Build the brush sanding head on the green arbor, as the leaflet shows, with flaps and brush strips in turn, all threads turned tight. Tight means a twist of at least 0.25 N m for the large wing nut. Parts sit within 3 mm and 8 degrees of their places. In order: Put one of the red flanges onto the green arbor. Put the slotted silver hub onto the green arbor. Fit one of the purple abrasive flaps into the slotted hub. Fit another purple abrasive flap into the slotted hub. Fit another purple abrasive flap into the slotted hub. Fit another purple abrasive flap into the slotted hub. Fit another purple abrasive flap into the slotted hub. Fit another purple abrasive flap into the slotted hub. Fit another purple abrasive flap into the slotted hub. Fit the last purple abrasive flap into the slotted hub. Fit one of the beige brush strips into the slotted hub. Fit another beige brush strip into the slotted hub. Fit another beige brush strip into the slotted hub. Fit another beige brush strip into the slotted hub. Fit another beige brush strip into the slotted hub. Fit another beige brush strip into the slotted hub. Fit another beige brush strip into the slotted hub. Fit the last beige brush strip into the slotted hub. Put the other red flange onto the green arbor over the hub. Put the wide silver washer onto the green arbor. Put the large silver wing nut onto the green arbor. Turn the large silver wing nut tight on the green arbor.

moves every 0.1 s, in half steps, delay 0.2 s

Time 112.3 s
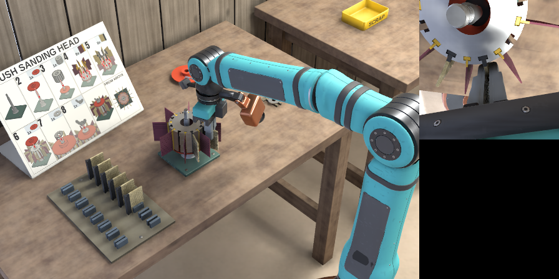C541 R491783581500600500545500589003

hold
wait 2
R501470498
R499444497500498500500
R490422487500490500500
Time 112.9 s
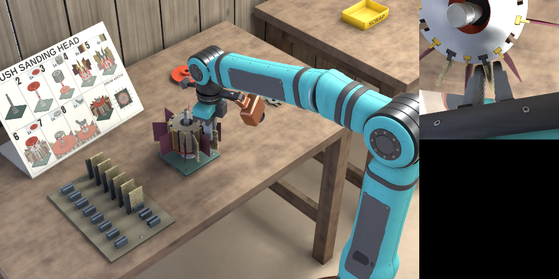C541 R491782581500600500545500589013

R475422472500480500500
R442440446500458500500
R412464421500438500500
R389490401500424500500
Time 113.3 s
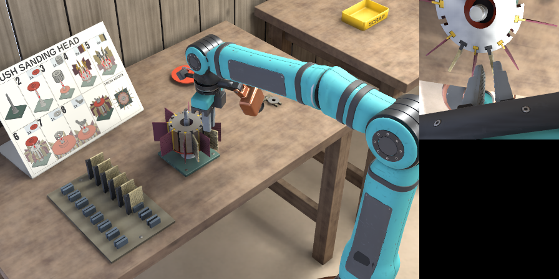C541 R489772579500600500541500591013

R382510391500418500505
R381524389499418502500
R383534389497418501500
R384542392497418501500
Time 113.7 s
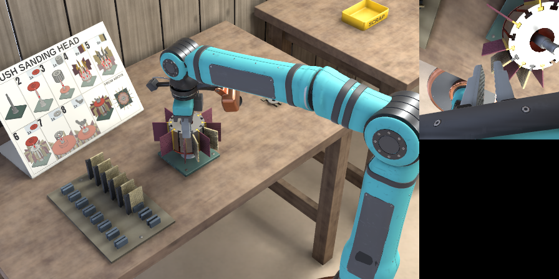C541 R473769565500600501504499600018

R386548397497420501500
R396552406499428502500
R412554419499442502500
R441550443499464502500
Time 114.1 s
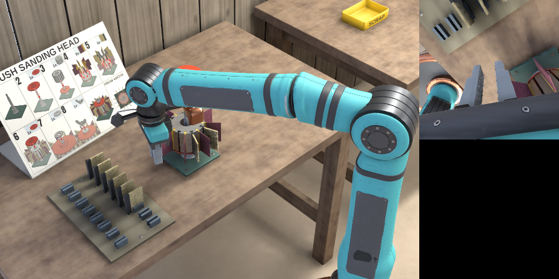C541 R454775548501600500458500591018

R468540467499482502500
R490526487
hold
R501502498
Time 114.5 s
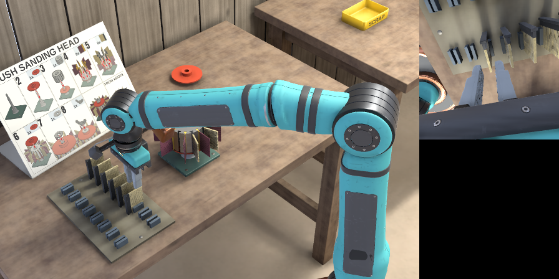C541 R441784537501600500436500577018

hold
hold
R503524499
R504548500
R504558500
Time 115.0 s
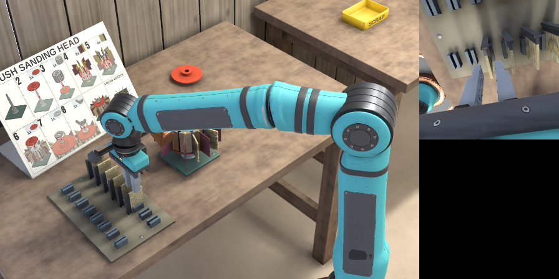C541 R441785536500600500435500576018

R502542501
R503522499
R503506499500500500482
R503500499
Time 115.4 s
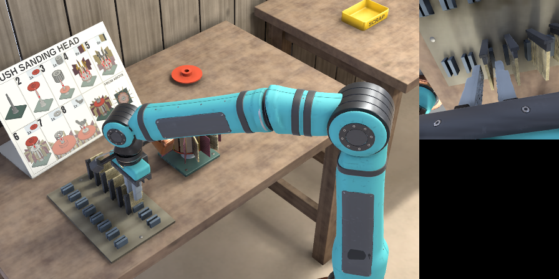C541 R441793536500600500435500576018

hold
hold
R502492501
R502468501
